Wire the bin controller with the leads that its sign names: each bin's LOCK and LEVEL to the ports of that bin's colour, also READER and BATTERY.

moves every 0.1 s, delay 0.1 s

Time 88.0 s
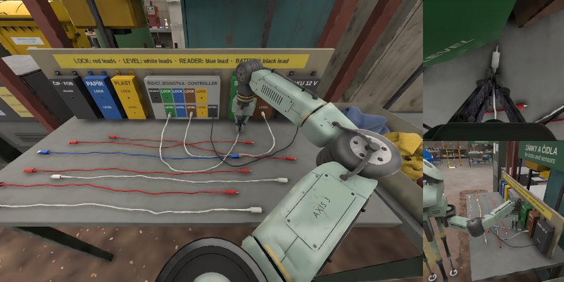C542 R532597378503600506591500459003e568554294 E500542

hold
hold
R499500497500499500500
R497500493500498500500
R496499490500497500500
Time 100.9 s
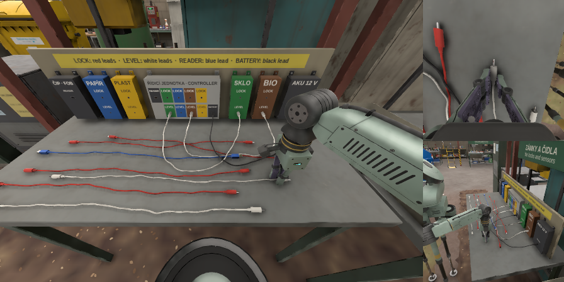C542 R551597312506600500496500400012e579547228 E500542

R498489500
R495478502500496500500
R493469505500492500500
R492464511500488499500e500493519
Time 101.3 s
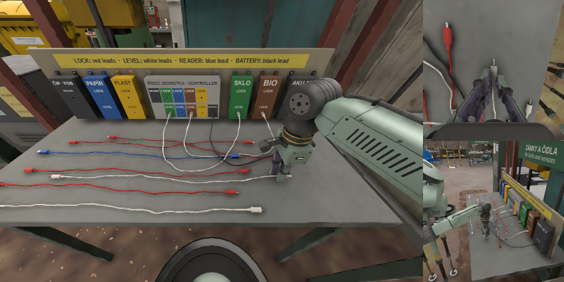C542 R550590312506600500501500400012e578545229 E500542

R492464519500485499500e501494528
R491466526500482499500e502497538
R490469529501482498500e499495539
R487469527501482498500e497496540
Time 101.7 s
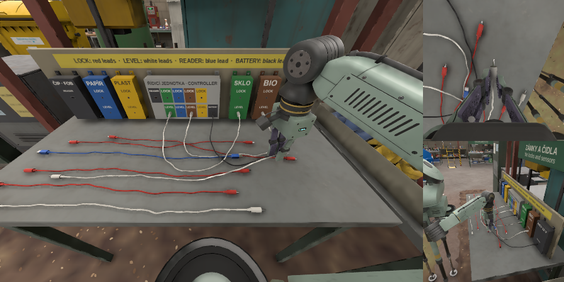C542 R546574321507600502524500403012e579542241 E500542

R482470522501482498500e495497540
R476471519501482498500e494497538
R471475517501482498500
R467483518501482499500
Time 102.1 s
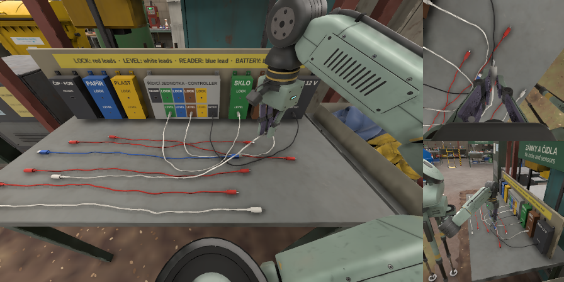C542 R538561331509599505550500413012e577540258 E500542

R464490520501482499500e486490529
R465496524502482499500e484488526
R466499527502482499500e484491528
R467500530502482499500e484496533
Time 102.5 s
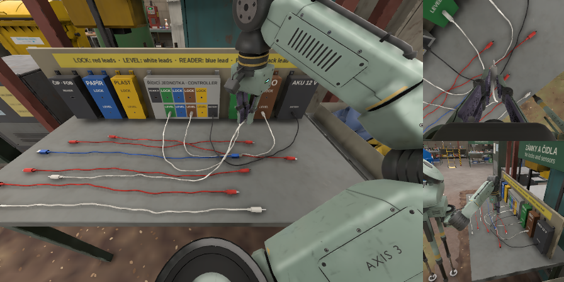C542 R523557341510599509571500430012e571535271 E500542

R468501532502482499500e483500535
R469501532502482500500e482501533
R469502533502482500500e481502531
R470507531502482500500
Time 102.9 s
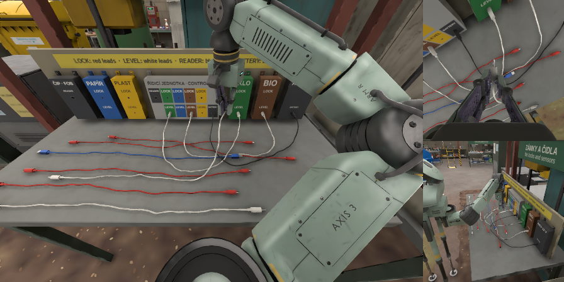C542 R509558355507599513588500452011e563534287 E500542

R472512529503482500500
R474519529503482500500
R475524527502483500500
R476529525502483500500e491516520
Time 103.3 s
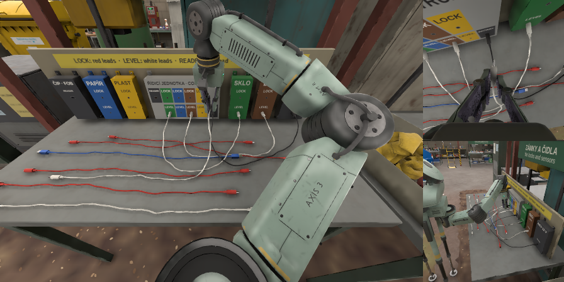C542 R497564368504598518598500478011e556538300 E500542

R480531522502484500500
R486531519502488500500
R491531516502493500500
R496526513501497500500
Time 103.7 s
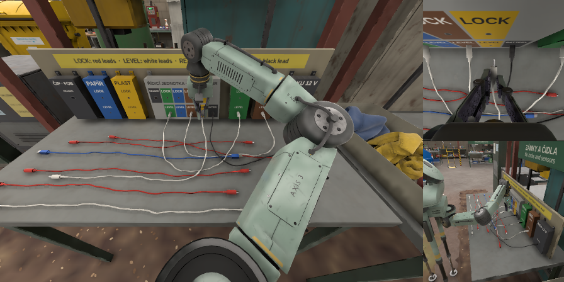C542 R489577378500598520600500498011e552546308 E500542

R499520512
R500511510e499504502
R501504507
R501500504
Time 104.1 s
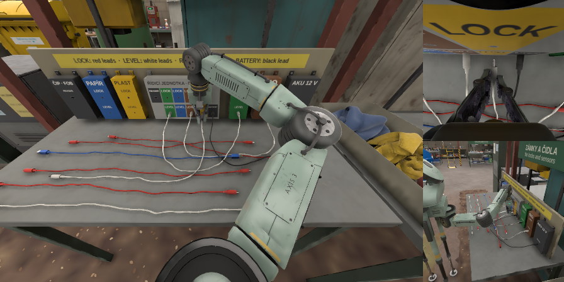C542 R488585382500598520600500500011e552550311 E500542

R500500502
R500500501
hold
hold
R499500500
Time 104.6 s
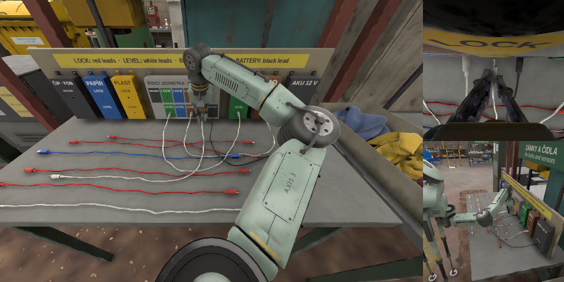C542 R488585383500598521600500500011e551550311 E500542

R498501501
hold
R500500502
R500500504
